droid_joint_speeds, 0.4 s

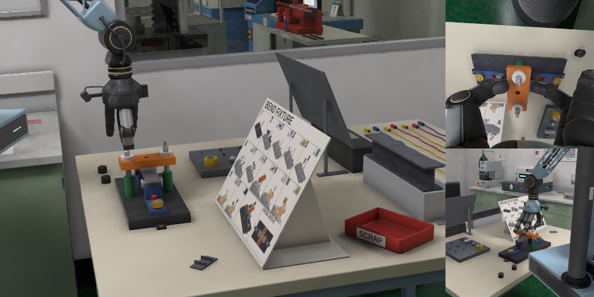R joints 49 23 55 130 -30 41 -83, 532 -8 163, 0 0 -100, -36 93 0, 39, tips 0 -32 158, 30 121 161, 0 30 160, -30 123 159. Torso joints 474. Base. Camera 1009 -1709 642, -13 95 -27, 99 12 -4

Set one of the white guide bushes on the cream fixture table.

[-0.12, 0.09, -0.14, 0.04, -0.14, -0.11, 0.12, 0.77, 0.000, 0.007, 0.000, 0.000, -0.003, 0.003, 0.000, -0.009, -0.001, 0.000, 0.000, 0.000, 0.000, 0.000, 0.000, 0.000]
